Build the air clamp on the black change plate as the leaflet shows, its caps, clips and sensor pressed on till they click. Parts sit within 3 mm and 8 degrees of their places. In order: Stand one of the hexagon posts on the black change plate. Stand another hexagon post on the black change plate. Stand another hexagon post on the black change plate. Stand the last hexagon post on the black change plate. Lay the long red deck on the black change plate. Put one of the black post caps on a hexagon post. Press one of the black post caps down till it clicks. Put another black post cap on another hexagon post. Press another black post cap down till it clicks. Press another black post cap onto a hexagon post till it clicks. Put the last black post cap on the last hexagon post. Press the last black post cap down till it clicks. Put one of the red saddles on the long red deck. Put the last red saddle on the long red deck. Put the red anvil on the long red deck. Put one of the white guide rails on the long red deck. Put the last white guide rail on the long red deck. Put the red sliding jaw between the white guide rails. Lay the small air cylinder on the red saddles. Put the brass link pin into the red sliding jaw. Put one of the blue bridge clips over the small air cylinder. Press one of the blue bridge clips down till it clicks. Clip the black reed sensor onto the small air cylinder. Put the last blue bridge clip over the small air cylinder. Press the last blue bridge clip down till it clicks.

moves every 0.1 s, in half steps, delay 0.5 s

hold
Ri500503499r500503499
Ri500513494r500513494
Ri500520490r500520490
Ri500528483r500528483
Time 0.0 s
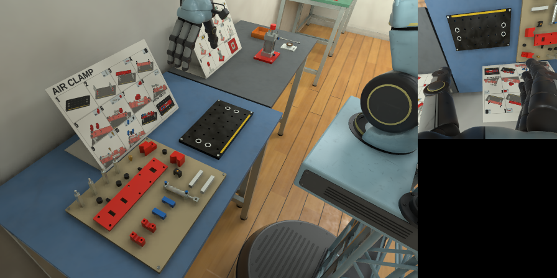C543 R493600462500600499439500421152t500408676i530590678m500590678r470590678e581467422

Ri500522485r500522485
Ri500512491r500512491
Ri500506494r500506494
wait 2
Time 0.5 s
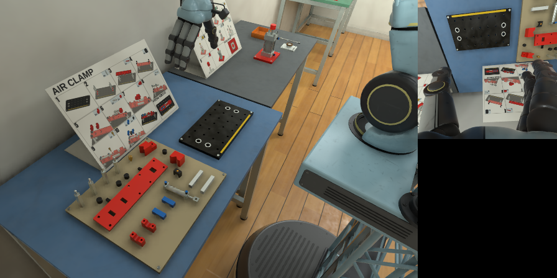C543 R493600463500600499439500421152t500408676i530605671m500590678r470605671e581467422

R495502494500502500500t500504500m500497500
R489506484500506500500t500507500m500493500
R479510474500512500500t500510500m500490500
R472512467500516500500t500511500m500490500
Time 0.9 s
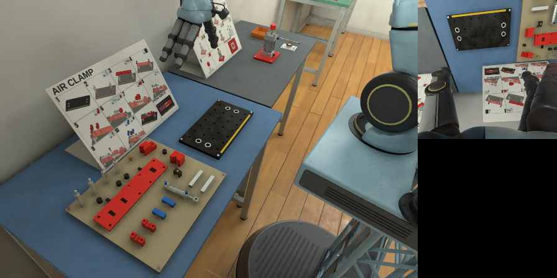C543 R493600463500600499439500421152t500407676i530621660m500590678r470621660e581467422

R467514460500518500500t500510499m500490499
R463518452500520500500t500508499m500490499
R460520450500520500500t500506499m500489499
R458520449500520500500t500506500m500489500
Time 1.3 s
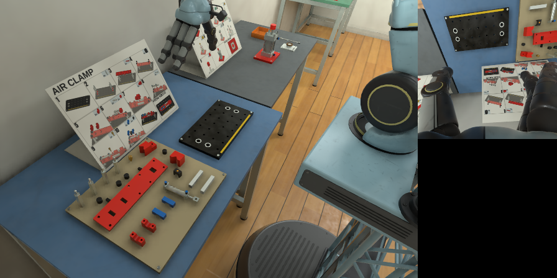C543 R490601459500600499435500424145t500414676i530619662m500583679r470619662e579468422

R460518450500522500500t500507500m500489500
R461518448499522502500t500508500m500489500
R460518447499522502500t500508500m500489500
R458518449500522500500t500509500m500489500
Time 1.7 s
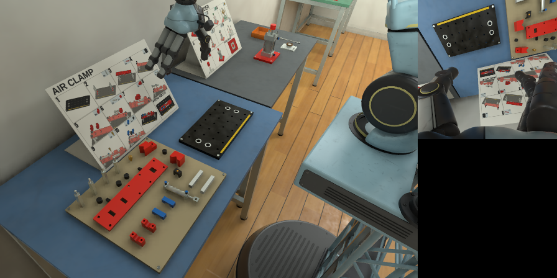C543 R483604451501600500426500433124t500424676i530619662m500571678r470619662e574469421

R458520449500520500500t500509500m500488500
R460520450500520503500t500509500m500488500
R462518451500522503500t500509500m500488500
R461518448500522500500t500509500m500488500
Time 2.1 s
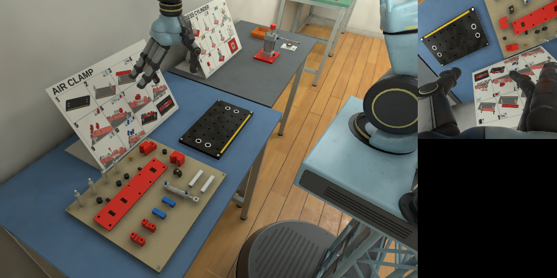C543 R474609439501600499414500448100t500432676i530619662m500556678r470619662e565472419

R460520447500522500500t500509500m500488500
R458520449500522500500t500510500m500488500
R460518450499520502500t500511500m500489500
R460518450499520502500t500511500m500490500
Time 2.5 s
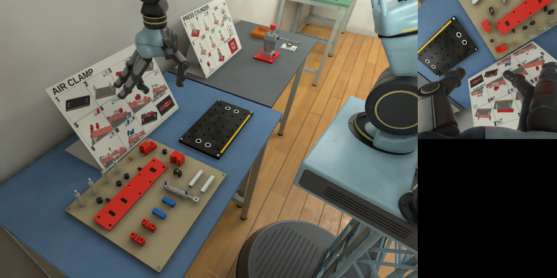C543 R466613429500600500408500461080t500441676i530619662m500544678r470619662e559474416

R461520448500522500500t500512500m500496500
R458518449500522500500t500512500m500496500
R458518449499522502500t500512500
R460518450500522503500t500512499
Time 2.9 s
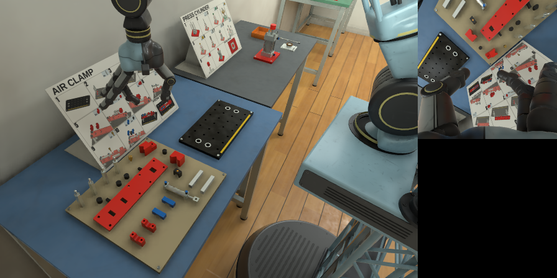C543 R456617416501600499402501479052t500452676i530619662m500528678r470619662e548478412

R463518450502520501500t500503499m500495499
R461518448500520500500t500510497i500502498m500483494r500502498
R460520450499522502500t500502500i500506495m500501500r500506495
R460520450499522502500t500503501
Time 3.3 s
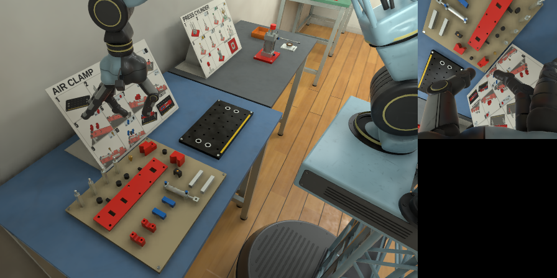C543 R448621406501600499400501494036t500464676i530619662m500523678r470619662e541482408

R458518449500522500500t500499501m500506502
R458518449500522500500t500502501i500503497m500504502r500503497
R462520451499520502500m500502501
R463522452500520503500
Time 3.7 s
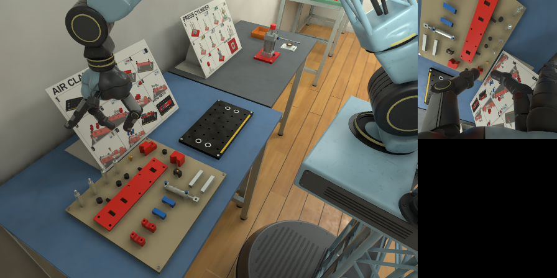C543 R438626394501600499401501513015t500474674i530618662m500512675r470618662e531488400

R466526455502520501500i500503497r500503497
R468528459500520500500
R476532469499518502500
R483534480499514502500
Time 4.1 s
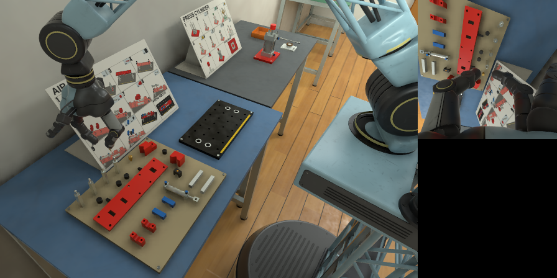C543 R429630383501600499404502529023t500475676i530623659m500521678r470623659e523494394

R488534486499510502500
R494534491500508500500
R498530496
R500524500
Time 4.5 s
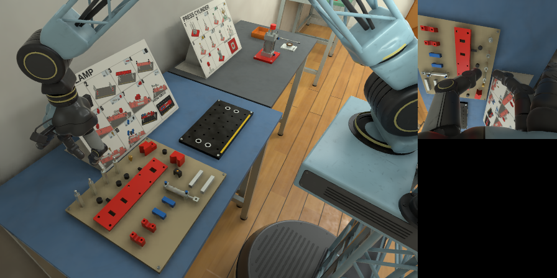C543 R423636375501600499409502542022t500476676i530622659m500522678r470622659e518500388

R500518503500500503500
R500512503
R501508498
hold
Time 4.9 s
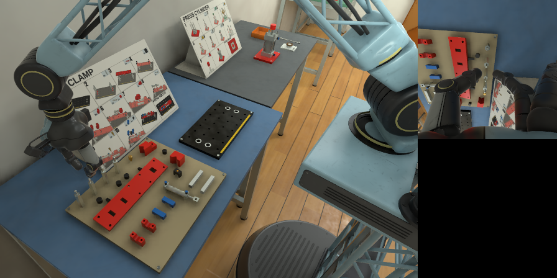C543 R421643372502600499413502549022t500476676i530622659m500522678r470622659e513505385

R500502500
hold
hold
hold
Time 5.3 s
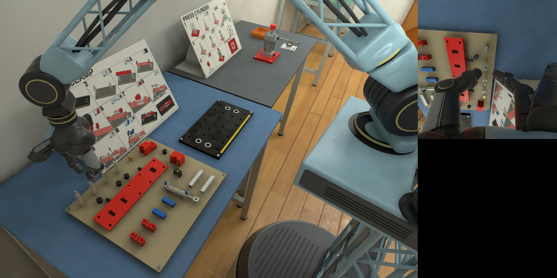C543 R421647372500600499413501549022t500476676i530622659m500522678r470622659e511507385

hold
R504516501
R507534500500502500500
R507544500
R503542500
R500532500502500501500
R500522500t500502500i500502498m500498500r500502498
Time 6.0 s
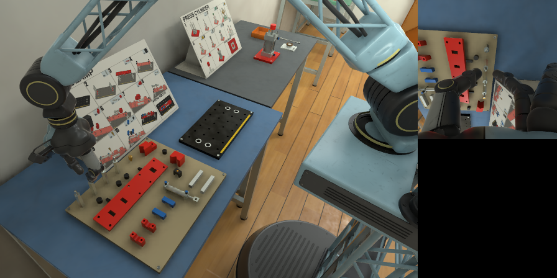C543 R421648372500600499413501549022t500476676i530622659m500522678r470622659e511507385

R501514498t500503499m500497499
R502510501t500506498i500499500m500491497r500499500
Rt500503500i500503497m500498500r500503497
Rt500504501m500497501
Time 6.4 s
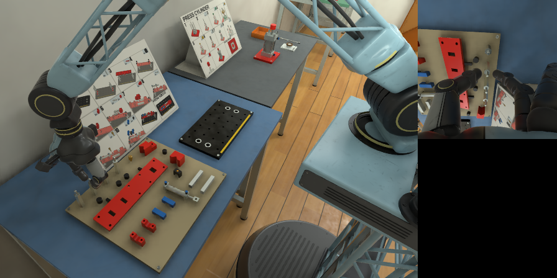C543 R422656372501600499413501550022t500476676i530622659m500522678r470622659e509511385

Rt500503501m500499502
Rt500504500m500496500
Rt500505500m500495500
Rt500503499m500495498
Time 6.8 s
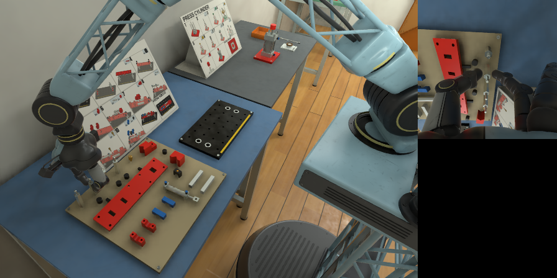C543 R422660372500600500413500550014t500479675i530620662m500517677r470620662e507513384

Rt500508497i500500499m500487495r500500499
Rt500512494i500496503m500480490r500496503
Rt500513494i500493505m500480490r500493505
R500496500t500513495i500494504m500479491r500494504
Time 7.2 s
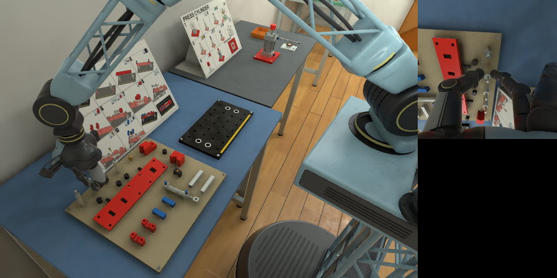C543 R422660372500600500413500550010t500482676i530621660m500516678r470621660e507513384

R500476500t500513495i500497502r500497502
R500454500i500499500r500499500
R502428501
R503408502
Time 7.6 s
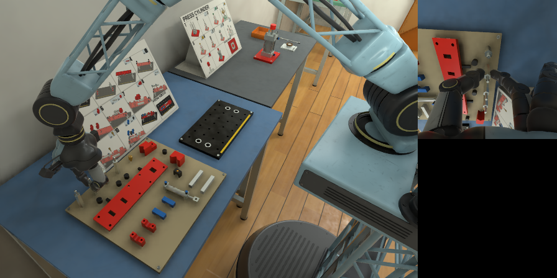C543 R422660372500600500413500550007t500483676i530617664m500514678r470617664e507513384

R518394516
R538392533
R564418561e567430538
R584454581
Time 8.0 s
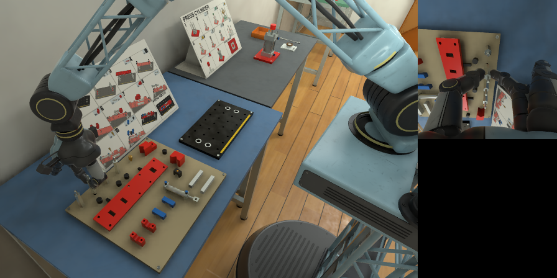C543 R422653372500600500413500549007t500484675i530605672m500514678r470605672e511508384

R595488594
R599506595
R599514595501500498500
R599518595
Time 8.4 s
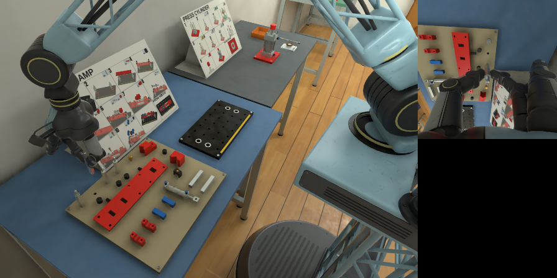C543 R425633376499600500413499549007t500484675i530602674m500514678r470602674e520497386

R597520593
R597520593
R597518593
R599518592
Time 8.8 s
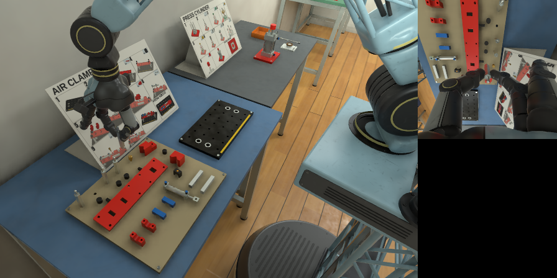C543 R448629397499600500413499549007t500484675i530602674m500514678r470602674e537482397

R599518592502500501500
R599520592
R597518593
R597518593
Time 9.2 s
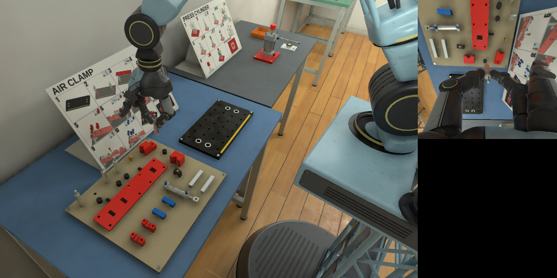C543 R469633417499600500413499549007t500484675i530602674m500514678r470602674e548477406

R597520593
R597520593
R597518593
R596518592503502500500
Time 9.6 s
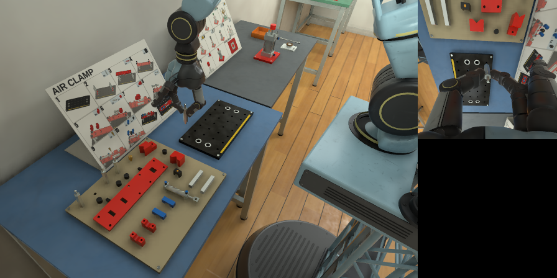C543 R488636435498600500413498549007t500484675i530602674m500514678r470602674e555474413

R592520587
R585522579
R567530563
R548538546
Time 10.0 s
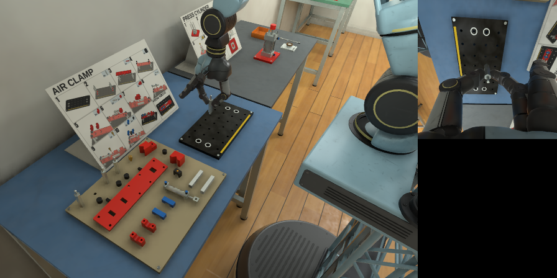C543 R509641455498600500413498549007t500484675i530602674m500514678r470602674e564474423

R526538525
R510532510
R502520501
R498508499
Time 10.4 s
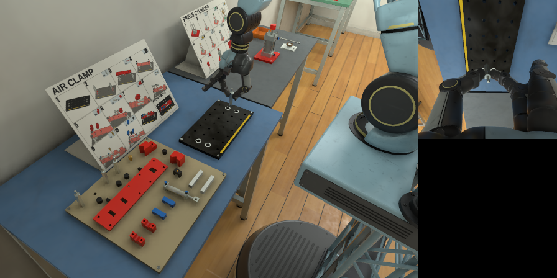C543 R529645474498600501413497550007t500484675i530602674m500514678r470602674e573475435

hold
hold
hold
hold
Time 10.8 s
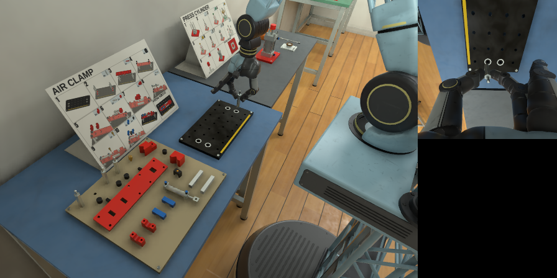C543 R536653481498600501413498550007t500484675i530602674m500514678r470602674e573480443

hold
R497502500
R494504501500500503500
R494504501
R497504500
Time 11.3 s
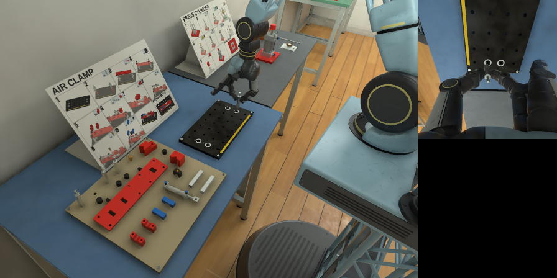C543 R536654481498600501413498550007t500484675i530602674m500514678r470602674e572480443

R498504499
R500508500
R501508498
R500508500
R500508500
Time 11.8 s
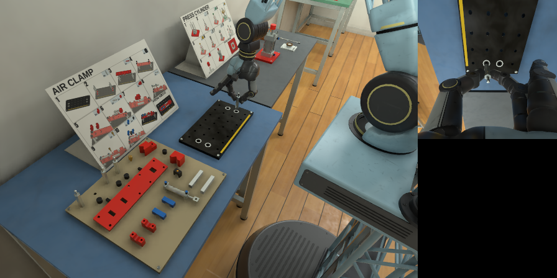C543 R535655481497600502413496550007t500484675i530602674m500514678r470602674e572481444

R500510500
R500510500
R500508500
R500508500
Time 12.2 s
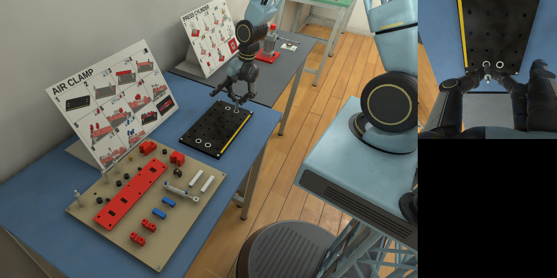C543 R535657481497600501413497550007t500484675i530602674m500514678r470602674e571482445

R500510500
R500508500
R500498500
hold
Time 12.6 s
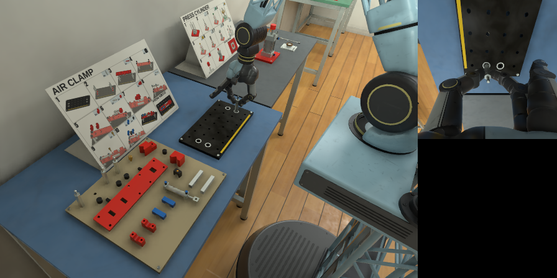C543 R535659481497600501413497550007t500484675i530602674m500514678r470602674e570483446

hold
hold
R500500500
hold
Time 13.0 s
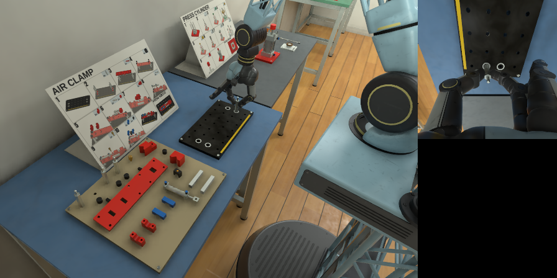C543 R535659481497600502413496550007t500484675i530602674m500514678r470602674e569484447

Rt500509497i500504498m500485494r500504498
Rt500503499i500501499m500495498r500501499
Rt500499500i500499500m500501500r500499500
Ri500499501r500499501
Rt500499500i500496502r500496502
Rt500499500i500497502m500500499r500497502
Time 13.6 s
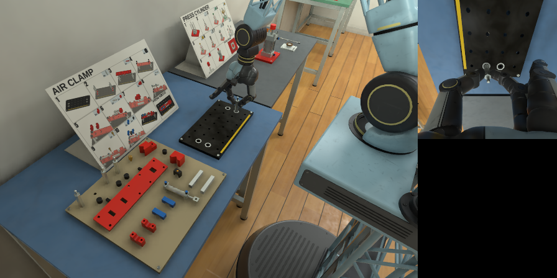C543 R535659481497600502413496550007t500484675i530603674m500514678r470603674e569484447

Rt500497500i500503499m500503500r500503499
Rt500496500i500503499m500504500r500503499
Ri500505497m500503500r500505497
Rt500499500i500510493m500501500r500510493
Rt500498500m500501500
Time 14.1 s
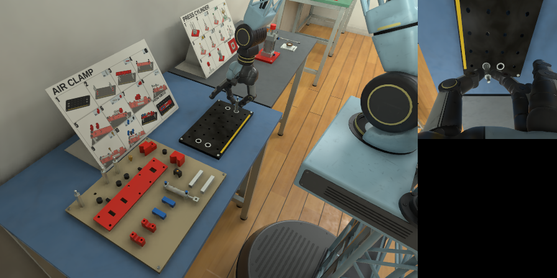C543 R535659481497600502413496550011t500482676i530602674m500516678r470602674e569484447

R500496500t500498500i500515489m500502500r500515489
R500484500
R501452498t500498500i500510492m500502500r500510492
R493424492500498500500i500506495r500506495
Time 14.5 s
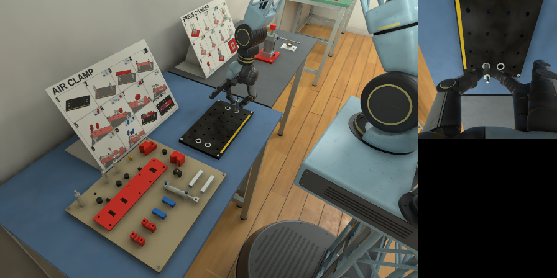C543 R535660481497600502413496550017t500479676i530603673m500519678r470603673e569484447

R468418466500490500500
R439434439498482499500i500502498r500502498
R414464415500478497500
R404488405500476497500
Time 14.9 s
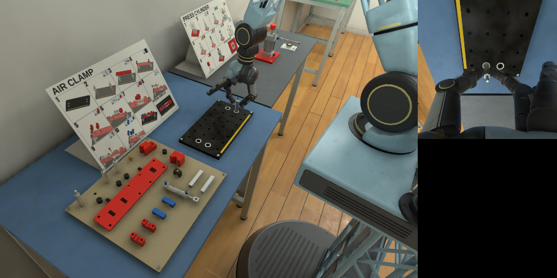C543 R535657481497600501413497550021t500477676i530620662m500521678r470620662e572481444

R401498403498476499500
R402498404498476499500
R403498402498476499500
R402500401499476502500
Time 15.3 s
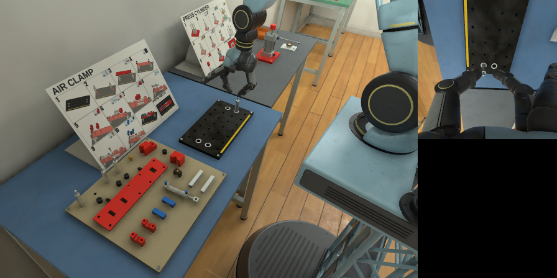C543 R528642474496600501410496544023t500476676i530624658m500522678r470624658e575474433

R402500401499476502500
R402498401500476500500
R403498402498476499500
R403500402497476500500
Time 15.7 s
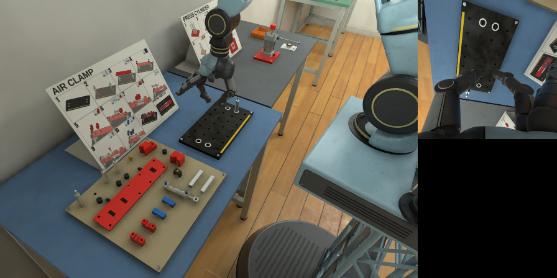C543 R507641453498600501404498527023t500476676i530624657m500522678r470624657e564474424

R403498402499476502500
R403498402500476500500
R402498401500474500500
R402498401499476502500
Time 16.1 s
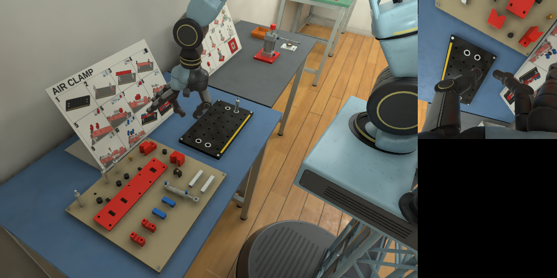C543 R483640429499600501400499506023t500476676i530624657m500522678r470624657e549478415

R403498402499476502500
R403498402500476500500
R403500402502476501500
R405500403500476503500
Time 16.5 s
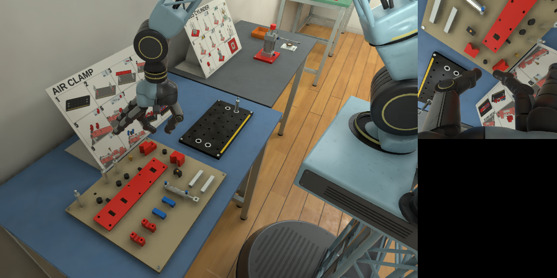C543 R464640410500600500400500490023t500476676i530624657m500522678r470624657e540483410

R410498407499478502500
R415502416499478502500
R432518431500482503500
R452530451502486501500
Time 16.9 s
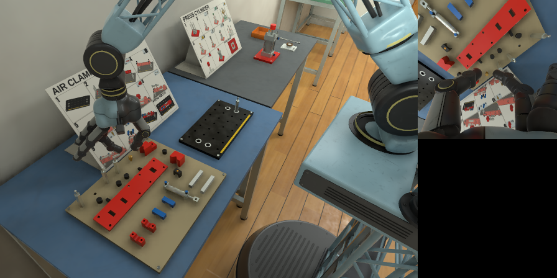C543 R440640386501600500405501470023t500476676i530624657m500522678r470624657e524495400

R474534475
R492532491499498502500
R500518500
R502506501
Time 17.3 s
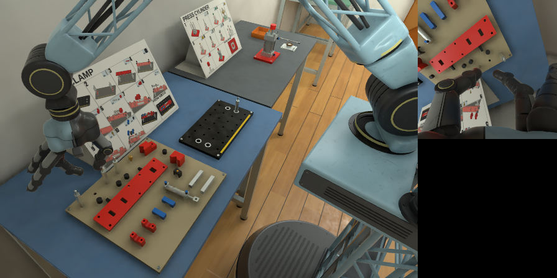C543 R421640366501600500411501454023t500476676i530624657m500522678r470624657e512507392

hold
hold
hold
hold
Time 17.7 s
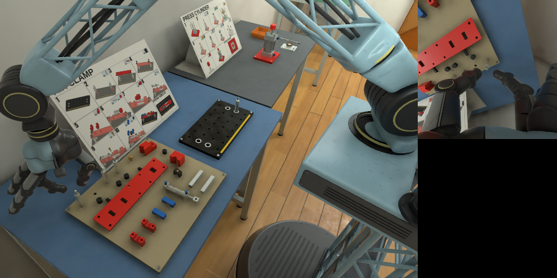C543 R416647361501600500413501450023t500476676i530624657m500522678r470624657e507513389

hold
R499516502
R499532504499500502500
R499542504
R500540503
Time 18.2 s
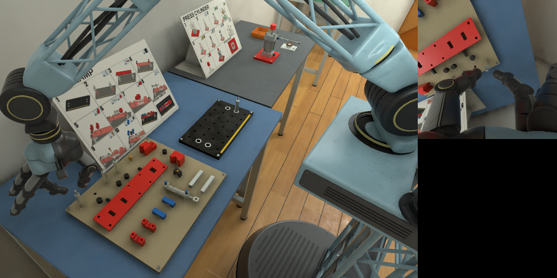C543 R416648361500600500413500450023t500476676i530624657m500522678r470624657e507513390

R500532500e488520506
R500522500t500502500m500498500
R502514501t500502499m500497499
R501508498t500506498i500496503m500491497r500496503
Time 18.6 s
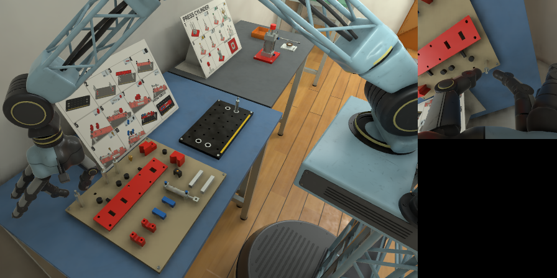C543 R416653362500600500413500450023t500476676i530624657m500522678r470624657e506516390

Rt500503500i500500499m500497500r500500499
Rt500504501i500501499m500497501r500501499
Rm500498502
Rt500504500m500496500
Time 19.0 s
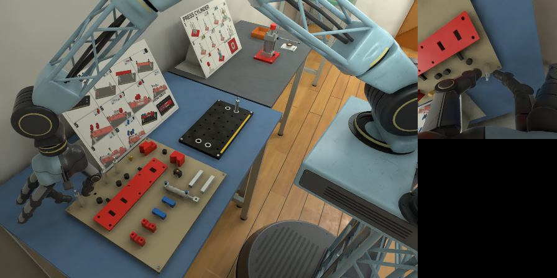C543 R416659362500600500413500450020t500477676i530624657m500521678r470624657e504519391

Rt500505500m500495500
Rt500503499m500496498
Rt500507497i500495504m500488495r500495504
Rt500511495i500493506m500481491r500493506
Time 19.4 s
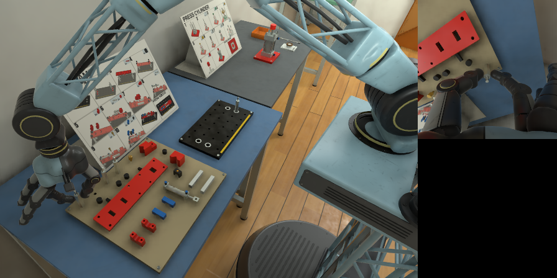C543 R416659362500600500413500450013t500480676i530624657m500517678r470624657e503520390

Rt500513494i500493506m500479490r500493506
R500494500i500492506m500479491r500492506
R502462501i500492506r500492506
R504424505i500492506r500492506
R524402525i500492505r500492505
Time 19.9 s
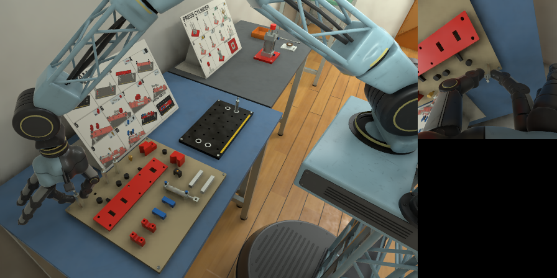C543 R416659362500600500413500450008t500483676i530622659m500515678r470622659e503520391

R546404549i500492505r500492505
R568436576i500492505r500492505
R585474597i500492505r500492505
R593500605i500492504r500492504
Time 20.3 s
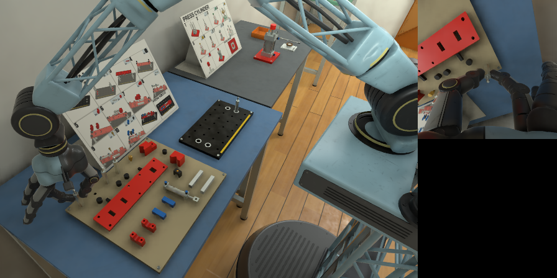C543 R416657362500600500413500450007t500484675i530614665m500514678r470614665e505518391

R593508605498500499500
R593510605
R592510607i500497501r500497501
R592510604
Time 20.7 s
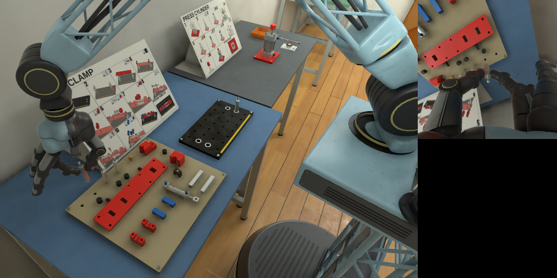C543 R427638374499600500413499450007t500484675i530604672m500514678r470604672e520498400

R592508604
R592508604500500500500
R593510605
R595510604
